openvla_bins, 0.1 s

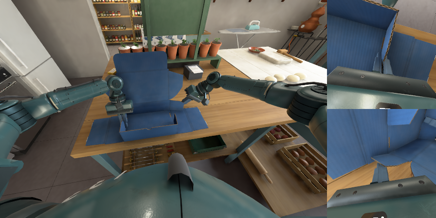R 103 -30 625, -65 49 58, -74 -24 -63, 0. L -193 80 547, 6 91 42, -98 13 -12, 3. Base. Head 6 46. Camera 471, 0 -70 -72

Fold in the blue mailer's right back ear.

122 136 120 129 136 123 0 128 128 128 128 128 128 1 128 128 128 128 128
